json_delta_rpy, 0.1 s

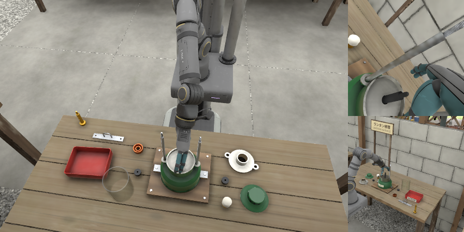R 547 -1 166, 2 -14 -99, 100 0 2, 81, tips 13 -25 95, 17 103 95, 3 104 97. Base. Camera 907 44 868, -59 -11 -80, -15 99 -2

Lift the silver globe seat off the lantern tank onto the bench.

{"arm": {"position": {"x": -0.3, "y": 0.0, "z": -9.3}}}
